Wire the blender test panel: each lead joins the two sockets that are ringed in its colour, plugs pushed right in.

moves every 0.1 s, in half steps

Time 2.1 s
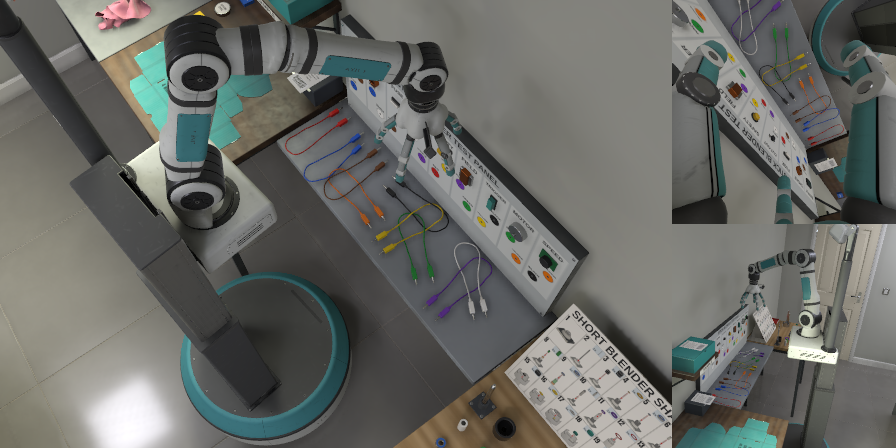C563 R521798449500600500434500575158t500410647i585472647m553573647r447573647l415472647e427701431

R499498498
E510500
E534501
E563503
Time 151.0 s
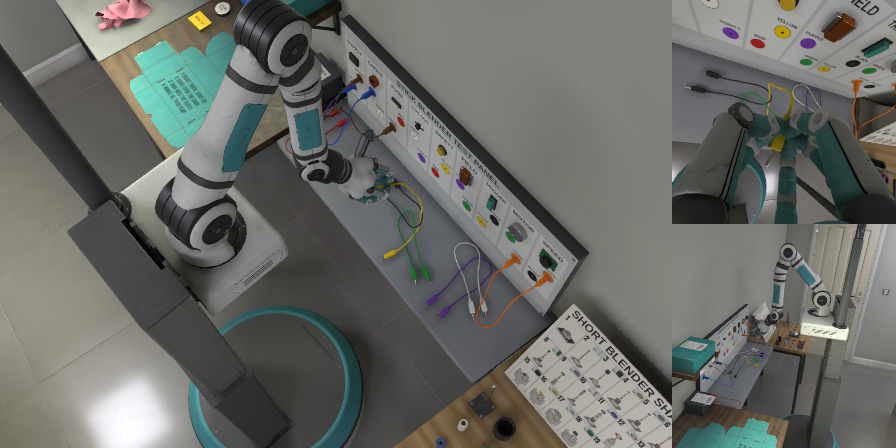C563 R502847453563576518503520402006t500490641i507498639m506508640r496513642l488491643e456695435

R503430497
R501470498r508475482
hold
Rr507475482
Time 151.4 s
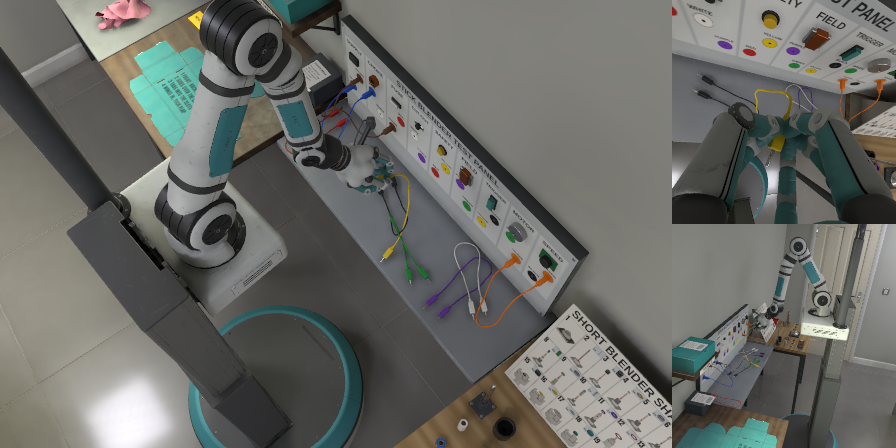C563 R502835452563576514497520402006t500490641i507498639m506508640r496513642l488491643e448687428

hold
Rl523516479
hold
hold
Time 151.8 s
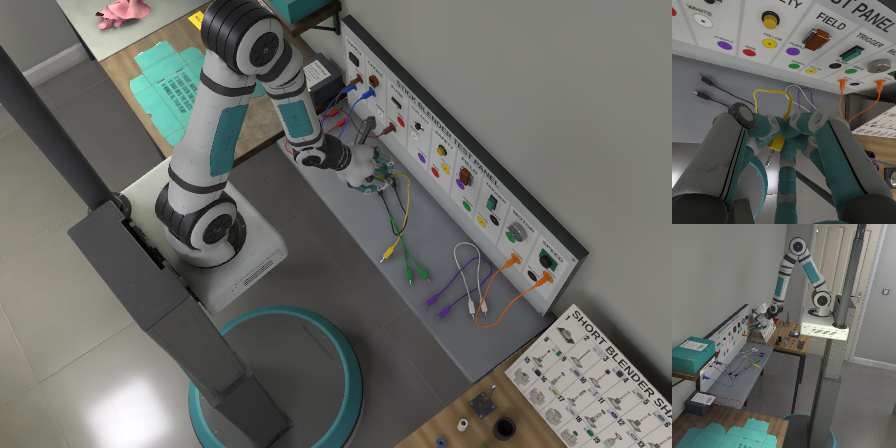C563 R503835453563576514497520402006t500490641i506498639m506508640r496513642l488491643e448688428

hold
hold
R503492500499514502500
R505486504499528504500
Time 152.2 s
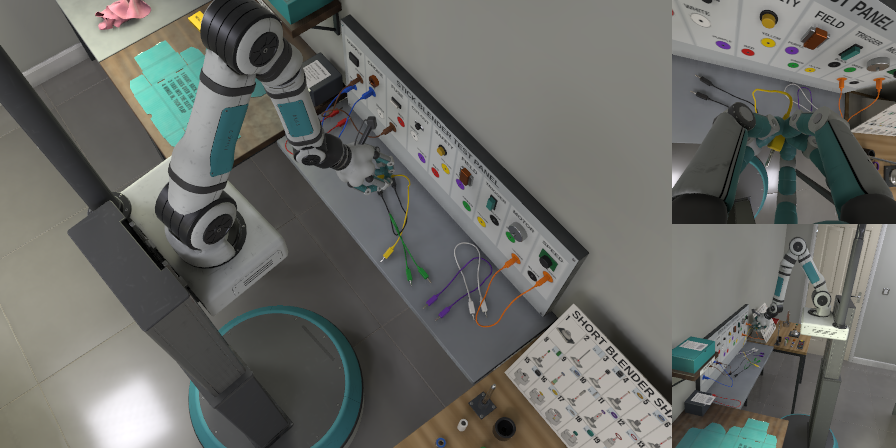C563 R503834453564576511493520402006t500490641i506498639m506508640r496513642l488491643e448687429

R499480510499532502500
R498474512500532494500
R500468513500528487500
R500464513499524483500r506475482
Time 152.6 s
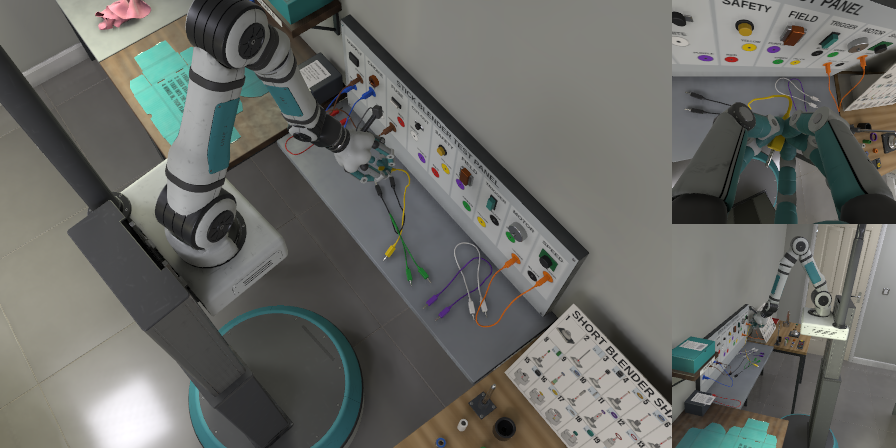C563 R503829455567574496472520406006t500490641i506498639m506508640r496513642l488491643e442686431

R498462514499520483500
R498458514497516485500t500513491
R500446513499514489500l523517479
R501434511501514493500r506474482
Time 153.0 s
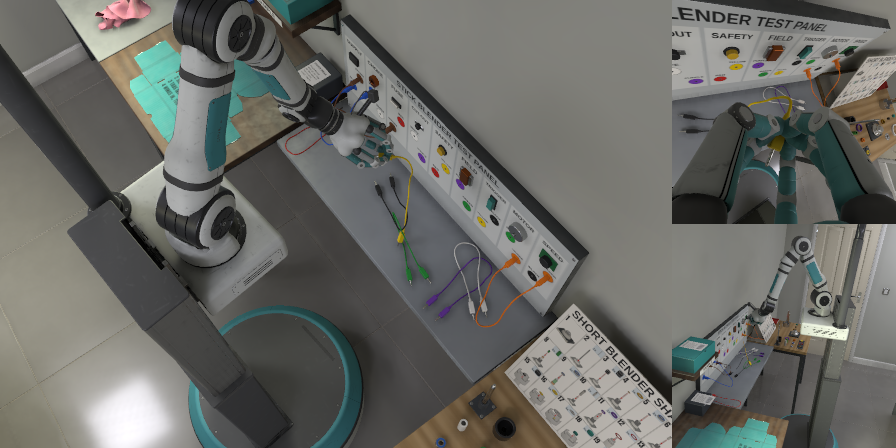C563 R503819459573566486463523410006t500490641i506498639m505508640r496513642l488491643e437685431

R501428508500514497500
R501430508498514499500
R501442508500512500500
R500456506500508500500
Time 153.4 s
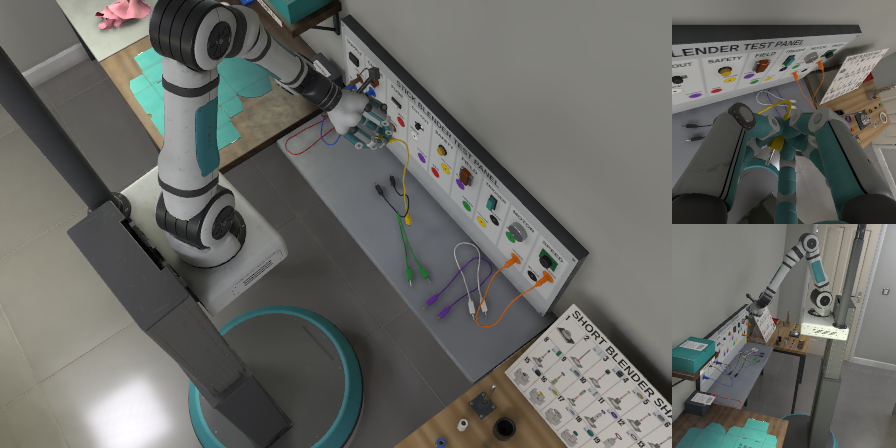C563 R503805461573566479454523414006t500490641i506498639m505508640r496513643l488491643e431680424

R500476500
hold
hold
hold
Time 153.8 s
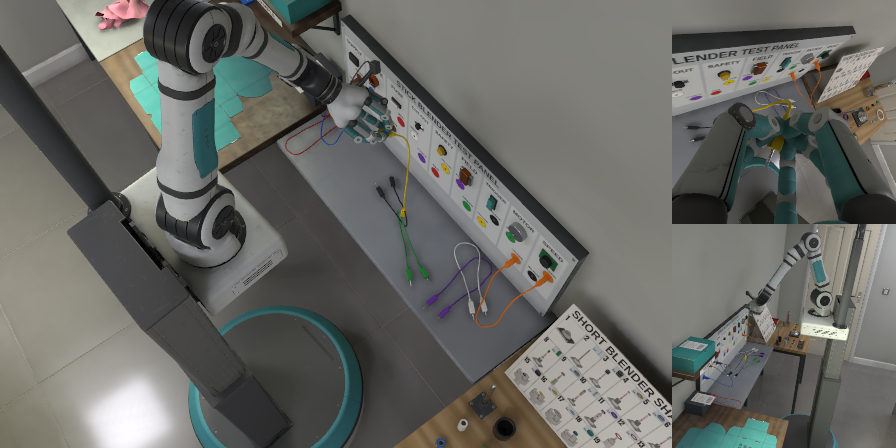C563 R503802462572566478453523415006t500490641i506498639m505508640r496513643l488491643e430679422

hold
hold
R501498496
Rl524518478
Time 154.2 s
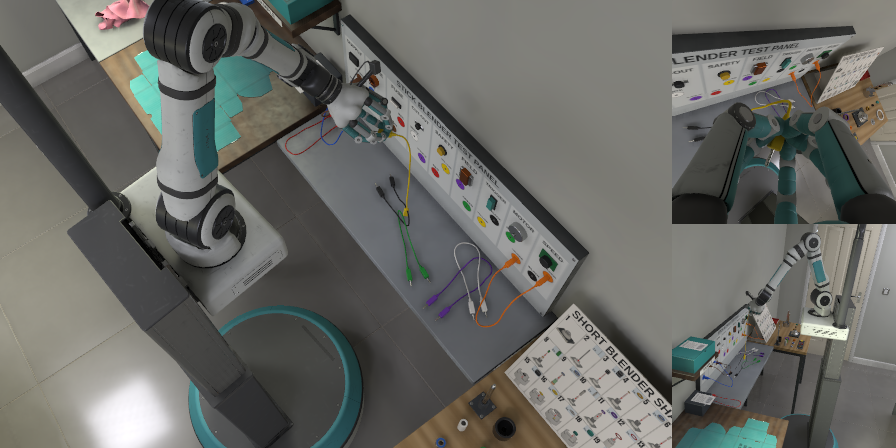C563 R503802462572565478453523415006t500490641i506498639m505508640r496513643l488491643e430679422

Rr512477480l524514480
hold
hold
Rr511477481
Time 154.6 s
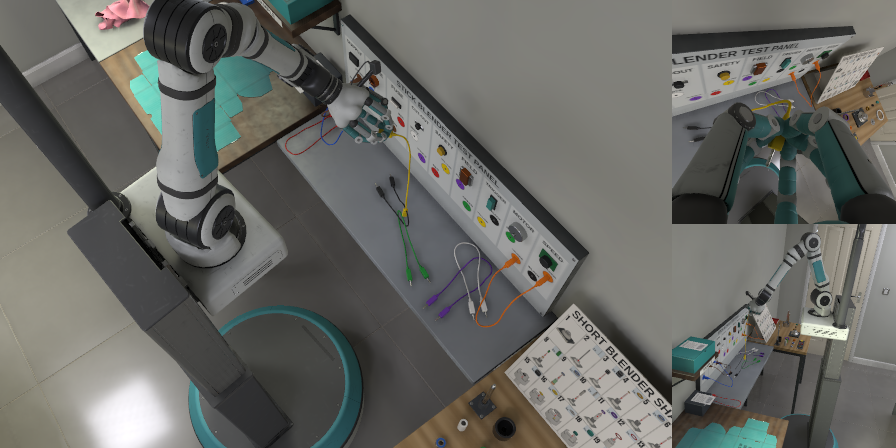C563 R504802462572565478453523415006t500490641i506498639m506508640r496513642l489491643e430679422

hold
hold
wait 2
Rr510477481
hold
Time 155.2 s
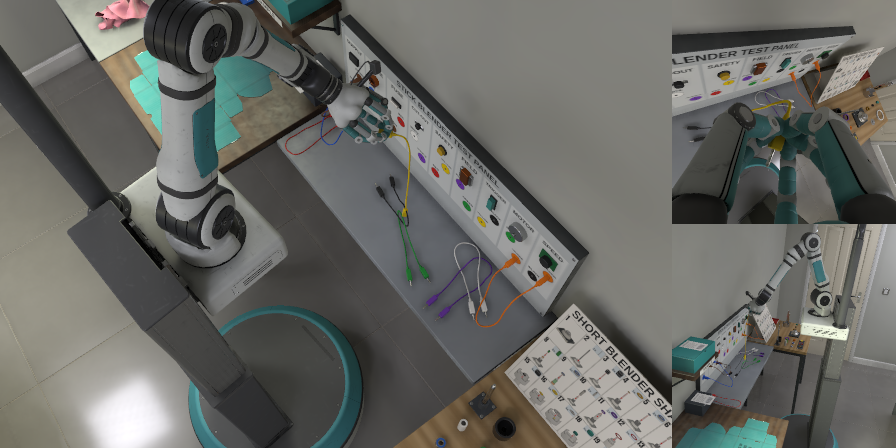C563 R504802462572565478453523415006t500490641i506498639m506508640r496513642l489491643e430679422

hold
R484506497501502498500
R464514499501504498500
R446526505500506500500
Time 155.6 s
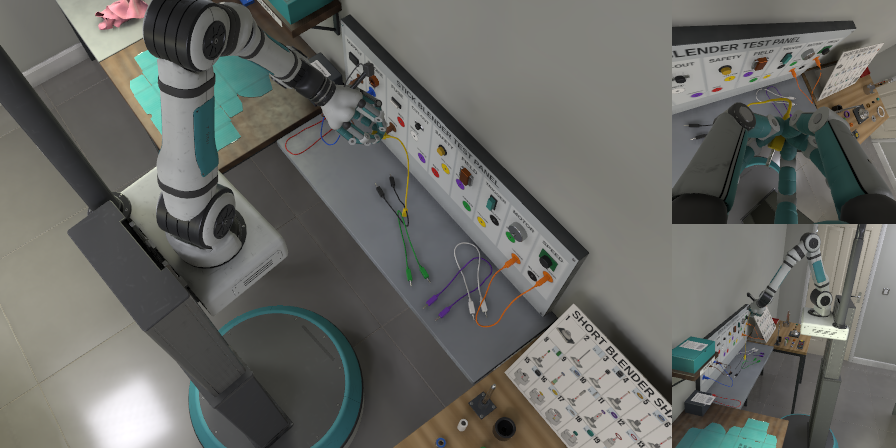C563 R500804462572565477452524415006t500490641i506498639m506508640r496513642l489491643e429680424

R438538508500506500500
R436552517500506500500
R440564525
R448572534r510476481
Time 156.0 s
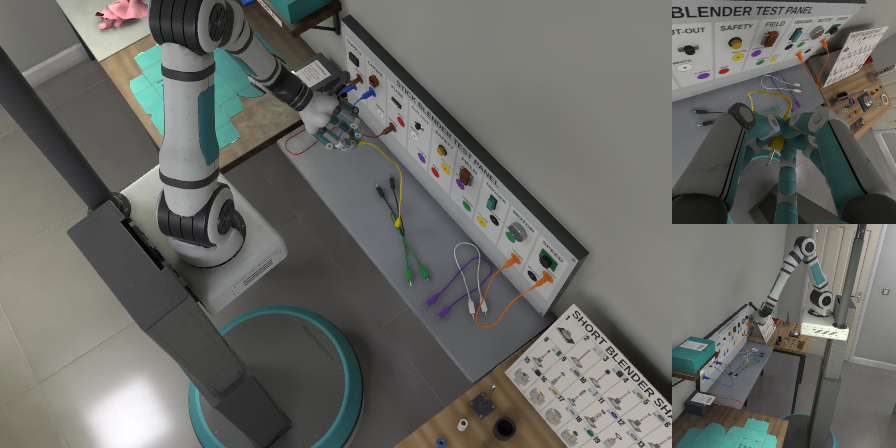C563 R485817467572565474449523417006t500490641i506498639m506508640r496513642l489491643e428685436

R454574542
R456572552
R456570555
R458570556
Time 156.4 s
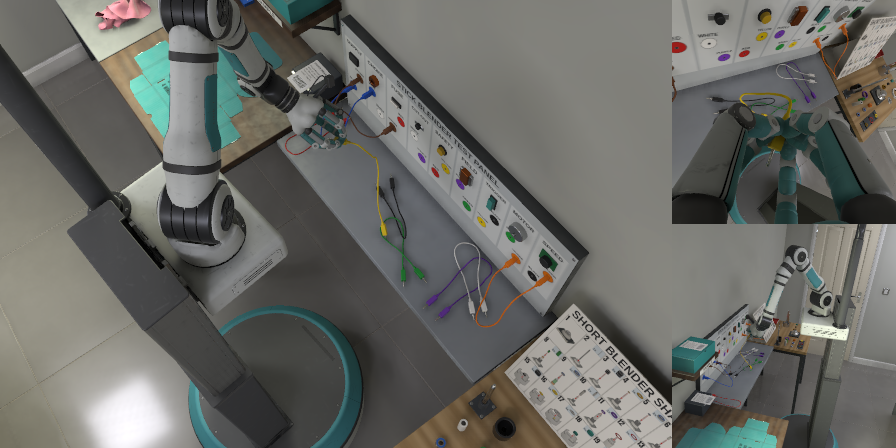C563 R476833479572565474449523417006t500490641i506498639m506508640r496513642l489491643e425697453

R461572556
R464574556502496501500
R466576553502494501500
R469578550502494501500l523515480
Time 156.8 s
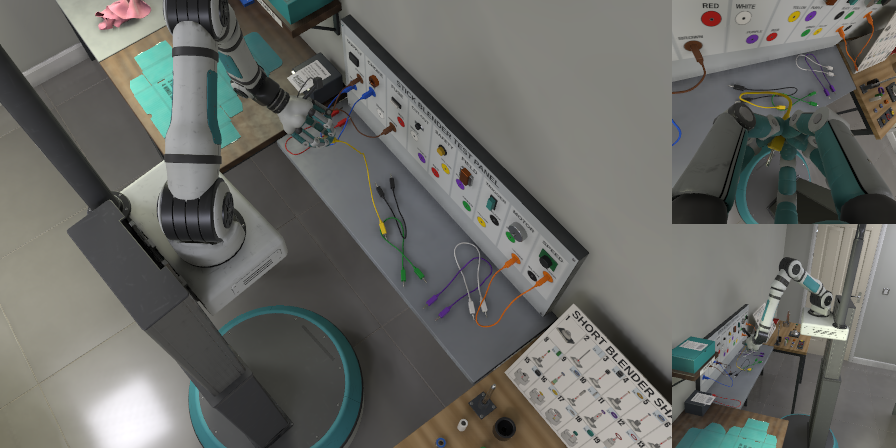C563 R468850491572565475451523416006t500490641i506498639m506508640r496513642l489491643e421712467

R472582549502492501500
R473584548502492501500
R473584548502492501500
R473582548502492501500
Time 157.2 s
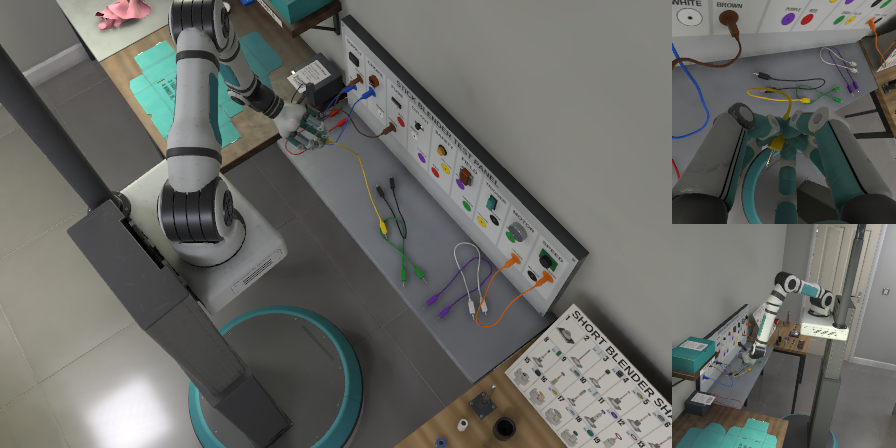C563 R462869503573565479455523414006t500490641i506498639m506508640r496513642l489491643e416731477

R474582546502490501500
R477584543502490504500r509476481
R480586543502490507500r511477481l523514480
R484588541504488508500
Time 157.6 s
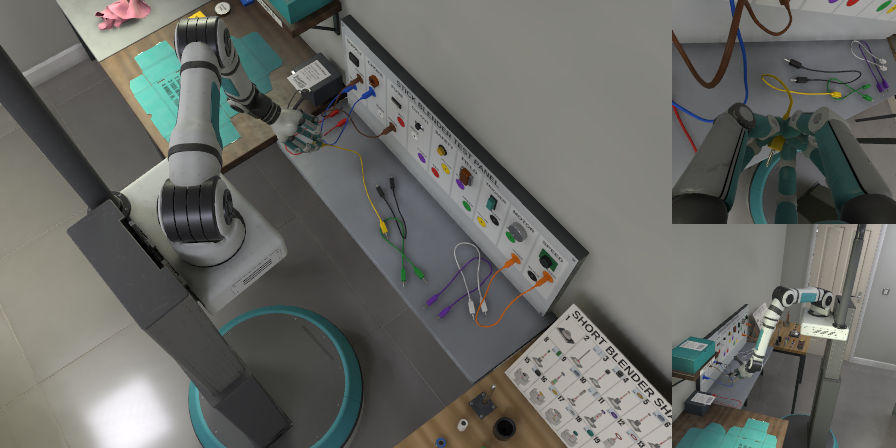C563 R457887513572567484460522411006t500490641i506498639m506508640r497513642l489491643e413749481

R486588538504488511500
R489584532504490511500
R492578525504492508500
R496566515503494505500
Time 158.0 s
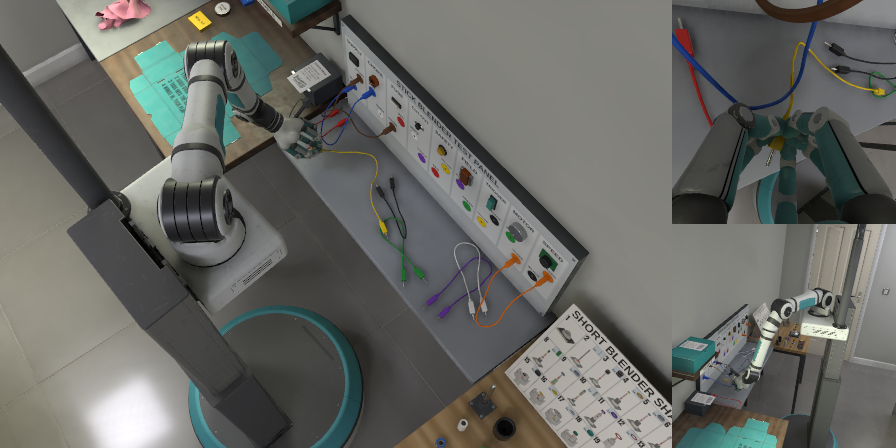C563 R455906520569572490465521409006t500490641i506498639m506508640r497513642l489491643e413767482

R496556507502496504500
R497542503
R498532499
R501520498
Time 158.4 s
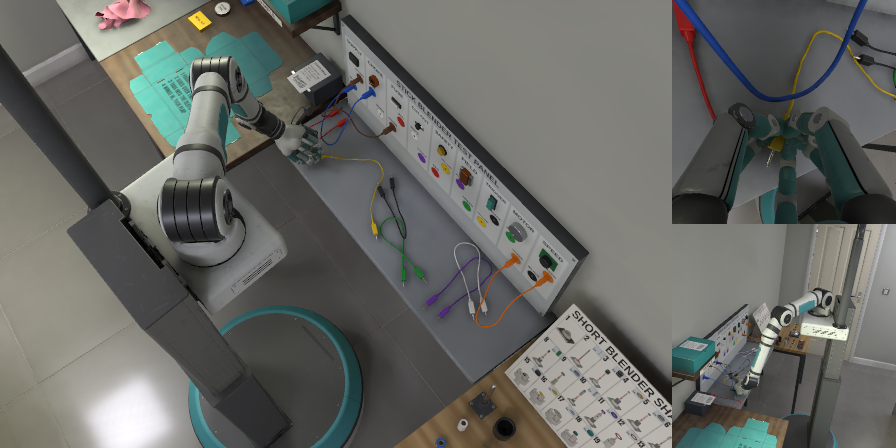C563 R454914521568573491465521408006t500490641i506498639m506508640r497513642l489491643e413777481

R501510498
R500502497
hold
hold
hold
